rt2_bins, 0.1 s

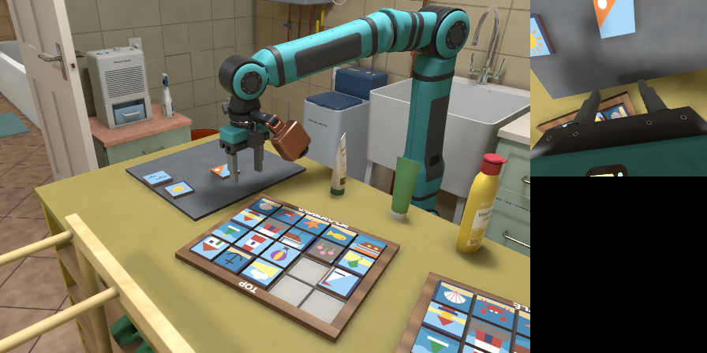R 625 -165 61, -2 1 -100, -100 -2 2, 66. Camera 1180 494 507, -60 -64 -47, -73 68 1

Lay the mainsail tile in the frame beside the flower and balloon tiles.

0 126 112 126 128 127 125 102
